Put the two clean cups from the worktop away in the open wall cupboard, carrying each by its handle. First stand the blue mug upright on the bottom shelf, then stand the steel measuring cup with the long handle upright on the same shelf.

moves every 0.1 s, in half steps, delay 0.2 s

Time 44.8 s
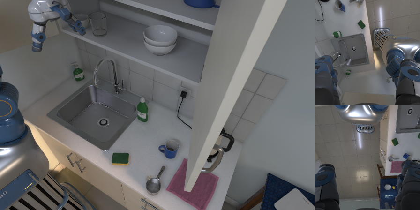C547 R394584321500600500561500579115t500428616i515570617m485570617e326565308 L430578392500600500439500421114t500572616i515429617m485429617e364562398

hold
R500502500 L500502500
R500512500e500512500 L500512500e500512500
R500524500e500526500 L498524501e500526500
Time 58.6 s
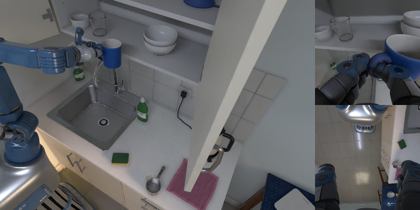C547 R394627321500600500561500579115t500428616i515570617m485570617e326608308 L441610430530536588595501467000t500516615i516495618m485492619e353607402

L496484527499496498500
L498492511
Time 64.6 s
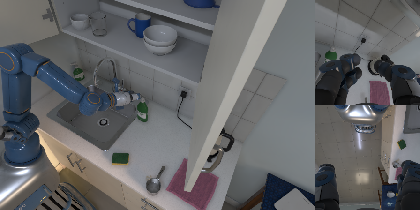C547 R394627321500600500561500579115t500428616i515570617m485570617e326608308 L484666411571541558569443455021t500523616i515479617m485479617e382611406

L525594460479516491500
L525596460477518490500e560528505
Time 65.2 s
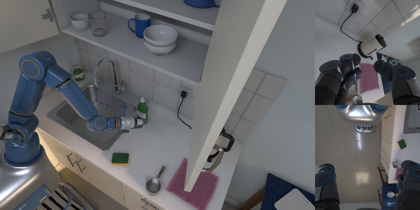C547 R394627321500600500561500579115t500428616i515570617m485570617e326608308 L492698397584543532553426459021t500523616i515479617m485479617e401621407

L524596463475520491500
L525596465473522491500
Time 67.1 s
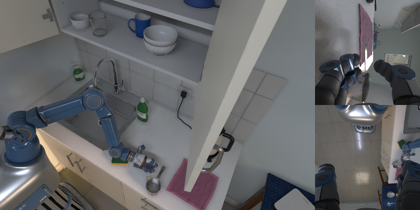C547 R394627321500600500561500579115t500428616i515570617m485570617e326608308 L509759374592528471526404491021t500523616i515479617m485479617e433678421

L528512483
L523508487500500500500
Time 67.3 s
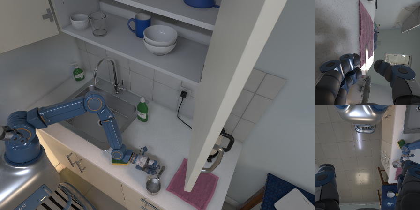C547 R394627321500600500561500579115t500428616i515570617m485570617e326608308 L513761372592528471526404492021t500523616i515479617m485479617e434681419

L517504489
L513502490
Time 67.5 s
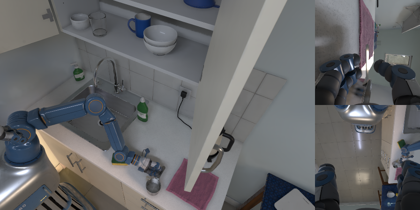C547 R394627321500600500561500579115t500428616i515570617m485570617e326608308 L515762371592528471526404492021t500523616i515479617m485479617e434682418

hold
L502500499
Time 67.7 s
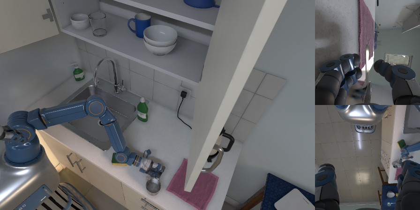C547 R394627321500600500561500579115t500428616i515570617m485570617e326608308 L517762370592528471526404492021t500523616i515479617m485479617e435683417

hold
Lt500496500i500504500m500505500
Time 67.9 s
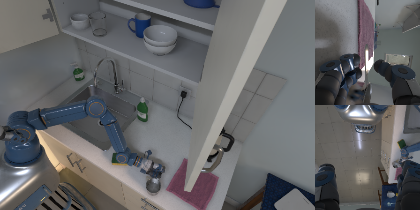C547 R394627321500600500561500579115t500428616i515570617m485570617e326608308 L517762369592528471526404492021t500523616i515479617m485479617e435684416

hold
Lt500496500i500504500
Lt500496500i500505500m500505500
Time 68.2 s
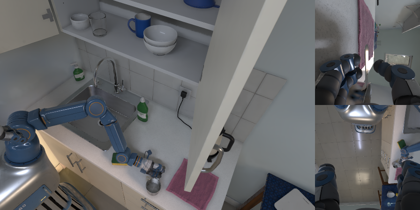C547 R394627321500600500561500579115t500428616i515570617m485570617e326608308 L517762369592528471526404492019t500522616i515480617m485480617e435684416

Lt500496500i500505500m500505500
Lt500496500i500505500m500506502
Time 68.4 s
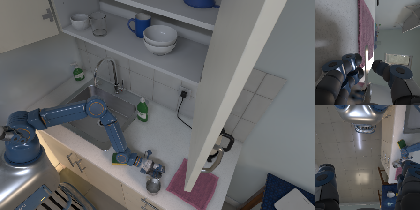C547 R394627321500600500561500579115t500428616i515570617m485570617e326608308 L517762369592528471526404492013t500519616i515483617m485483617e435684416

Lt500495500i500506503m500507502
Lt500495500i500506502m500508501
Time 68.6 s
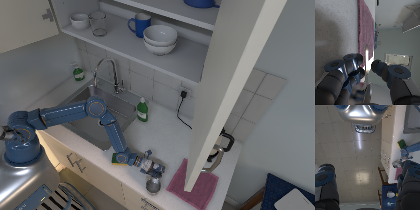C547 R394627321500600500561500579115t500428616i515570617m485570617e326608308 L517762369592528471526404492010t500517616i515485618m485485618e435684416

Lt500495500i500507500
Lt500495500i500507498m500506498
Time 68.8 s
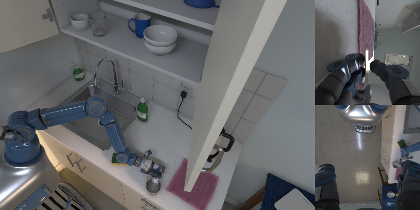C547 R394627321500600500561500579115t500428616i515570617m485570617e326608308 L517762369592528471526404492004t500514616i515487621m485488621e435684416

Lt500497500m500501500
Lt500496497i500504498m500505498
